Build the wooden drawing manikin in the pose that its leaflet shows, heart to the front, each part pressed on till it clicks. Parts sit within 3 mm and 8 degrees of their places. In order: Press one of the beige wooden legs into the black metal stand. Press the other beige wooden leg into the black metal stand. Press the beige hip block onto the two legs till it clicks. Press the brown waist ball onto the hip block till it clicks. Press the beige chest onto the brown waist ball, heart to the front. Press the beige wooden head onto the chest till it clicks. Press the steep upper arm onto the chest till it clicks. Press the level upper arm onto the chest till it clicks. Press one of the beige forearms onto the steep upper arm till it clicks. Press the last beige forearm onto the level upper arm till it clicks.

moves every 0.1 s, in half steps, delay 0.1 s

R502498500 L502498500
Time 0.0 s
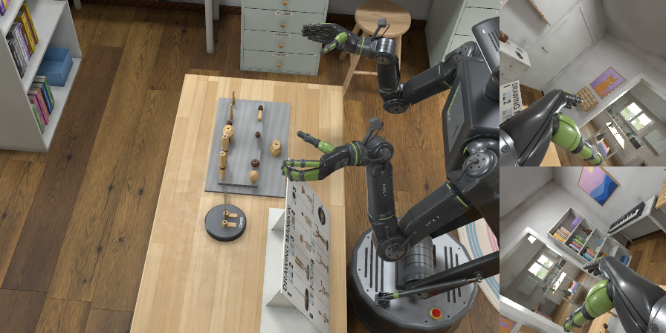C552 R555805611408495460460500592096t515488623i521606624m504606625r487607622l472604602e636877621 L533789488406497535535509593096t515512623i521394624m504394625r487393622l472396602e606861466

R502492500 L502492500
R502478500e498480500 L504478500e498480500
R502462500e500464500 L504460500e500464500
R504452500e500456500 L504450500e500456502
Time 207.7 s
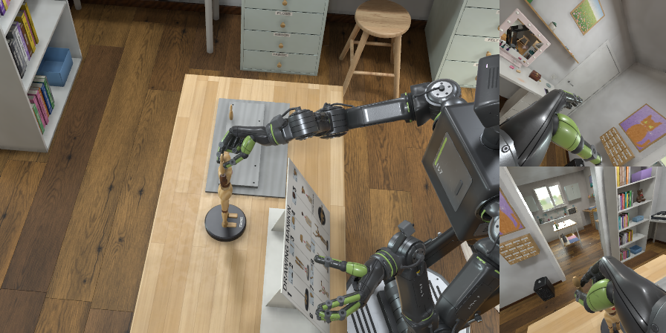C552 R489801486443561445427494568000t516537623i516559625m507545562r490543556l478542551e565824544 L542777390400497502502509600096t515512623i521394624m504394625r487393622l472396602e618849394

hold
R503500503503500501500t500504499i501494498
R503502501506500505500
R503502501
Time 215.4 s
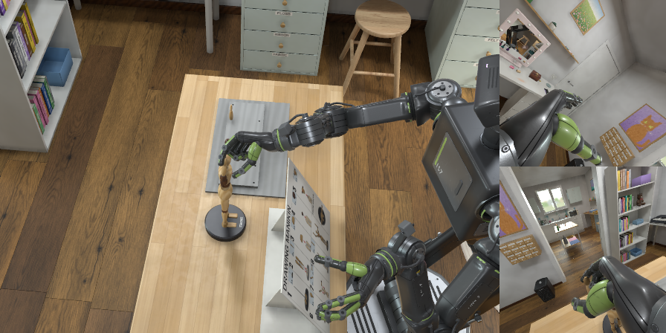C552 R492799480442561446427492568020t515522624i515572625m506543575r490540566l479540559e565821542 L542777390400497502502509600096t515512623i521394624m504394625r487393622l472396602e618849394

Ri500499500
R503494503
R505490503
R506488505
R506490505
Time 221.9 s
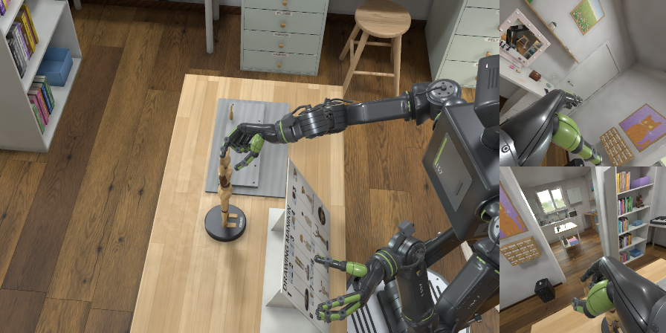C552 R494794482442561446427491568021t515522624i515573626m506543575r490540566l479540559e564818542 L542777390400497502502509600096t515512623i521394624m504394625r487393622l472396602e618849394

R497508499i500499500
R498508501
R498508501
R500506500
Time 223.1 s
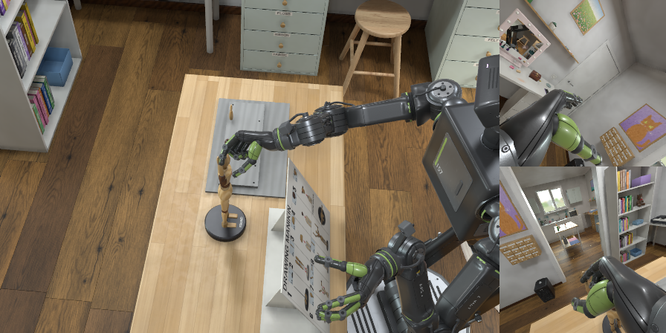C552 R493799480442561446427491568019t515522624i515570625m506543575r490540566l479540559e564821542 L542777390400497502502509600096t515512623i521394624m504394625r487393622l472396602e618849394

R501506502i500503500
R501506502
R501504502i500504500
R500504500
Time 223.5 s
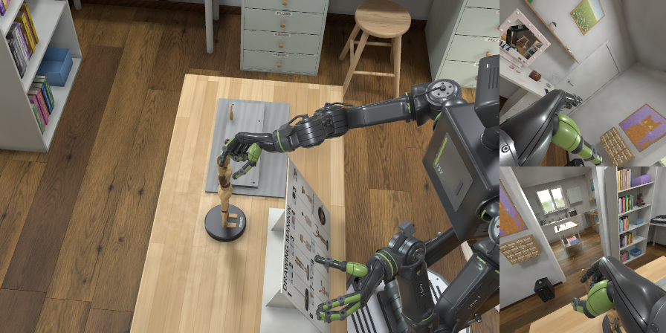C552 R493800480442561446427491568020t515522624i515570625m506543575r490540566l479540559e565822542 L542777390400497502502509600096t515512623i521394624m504394625r487393622l472396602e618849394

R500506500i499504501
R501506502
R501506502
R501506502
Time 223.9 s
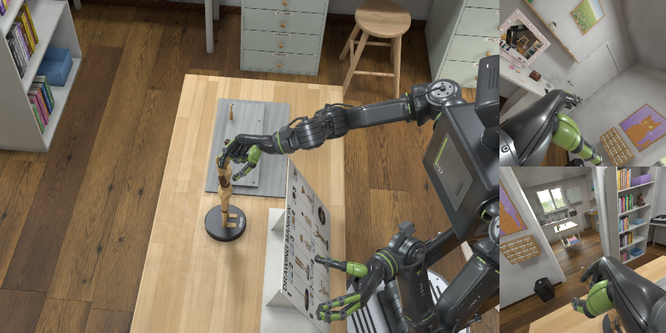C552 R493802479442561446427491568020t515522624i515572625m506543575r490540566l479540559e565823542 L542777390400497502502509600096t515512623i521394624m504394625r487393622l472396602e618849394

R500506500
R498506501
R499508503
R501508502i499502500
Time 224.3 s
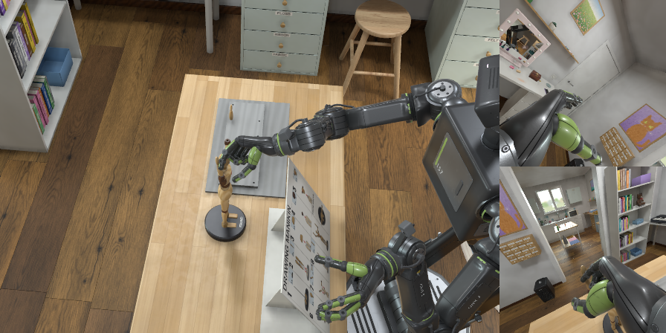C552 R492803479442561446427491568020t515522624i515572625m506543575r490540566l479540559e565823542 L542777390400497502502509600096t515512623i521394624m504394625r487393622l472396602e618849394

hold
R499498504
R499492504
R500488506
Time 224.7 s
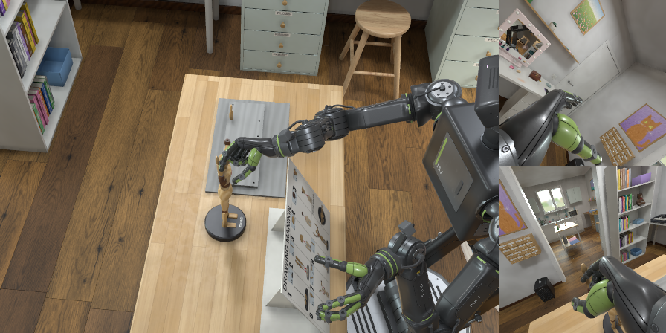C552 R493804479442561446427491568020t515522624i515571625m506543574r490540566l479540559e565824542 L542777390400497502502509600096t515512623i521394624m504394625r487393622l472396602e618849394

R502486506
R502484508
hold
Ri500503501
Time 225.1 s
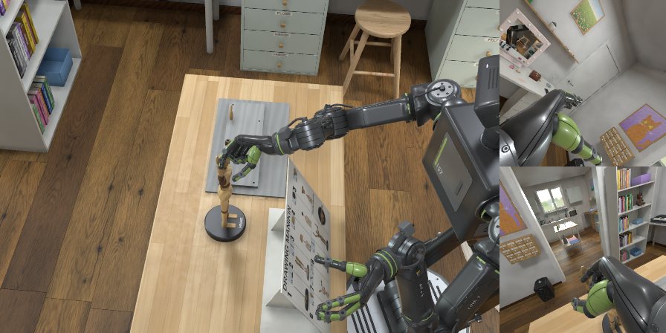C552 R492802479442562446427491568020t515522624i514571625m506543574r490540566l479540559e565823542 L542777390400497502502509600096t515512623i521394624m504394625r487393622l472396602e618849394

hold
R501496502i501503500
hold
Ri500502500
hold
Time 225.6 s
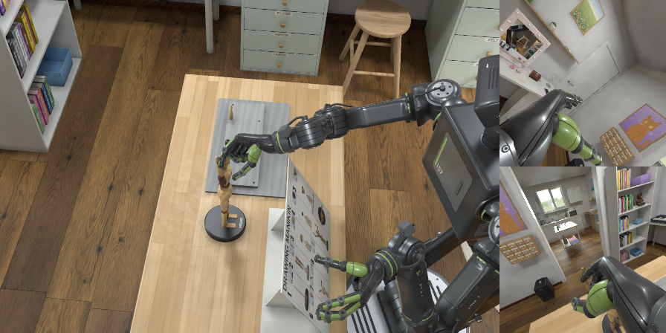C552 R492801480442561446427491568020t515522624i515571625m506543575r490540566l479540559e565822542 L542777390400497502502509600096t515512623i521394624m504394625r487393622l472396602e618849394

hold
R514496498499500498500e499494503
R525490494e498490501
R532476509497500497500e494478514
R532468528496500495500i500499500e492472530
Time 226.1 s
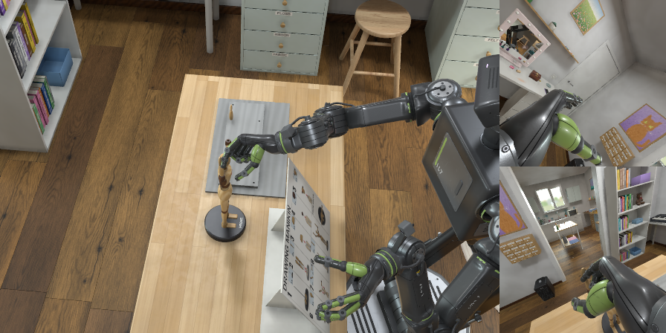C552 R495800479443562446428492568021t515522624i515573626m506543575r490540566l479540559e565821542 L541777390400497502502509600096t515512623i521394624m504394625r487393622l472396602e618849394

R511478543496500495500
R489494545498500494500i500498500
R476506545498500494500
R474508537496500495500
